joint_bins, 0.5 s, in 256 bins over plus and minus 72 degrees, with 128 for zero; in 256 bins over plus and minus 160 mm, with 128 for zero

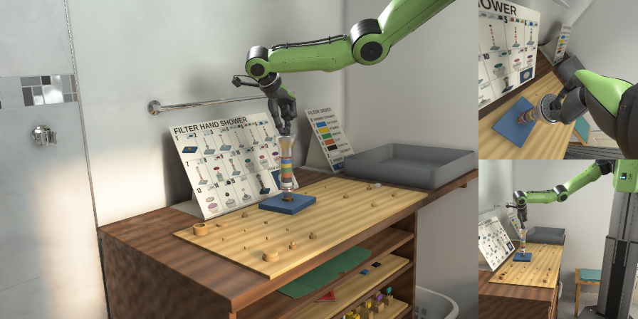R joints 35 40 46 -110 105, 398 -581 246, -11 13 -99, -76 -65 0, 11, tips 16 30 124, 16 67 126, 7 45 63, -10 43 55. Torso joints 929. Base. Camera 880 569 427, -28 -94 -21, -95 29 -6

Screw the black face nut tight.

109 130 157 136 90 53 128 122 128 128 133 127 128 127 133 128 128 131 128 128 128 128
